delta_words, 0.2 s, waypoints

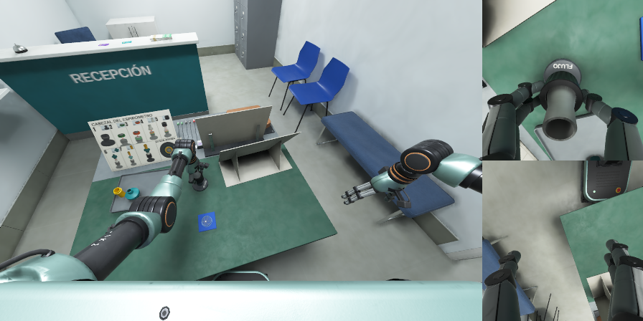R 446 546 254, 0 100 0, -100 0 0, 126, tips 0 -75 146, 12 74 147, -12 74 147. L -236 748 475, -1 100 2, -19 2 -98, 50, tips 0 33 145, 12 -34 146, -12 -34 146. Base. Head 0 52. Camera 835, 0 79 61, 100 0 0

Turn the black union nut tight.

R away 1 tipaway 0 L down 10 near 4 tipnear 1 cw 30 close 14t500467487i500527493m500528492 B500500500
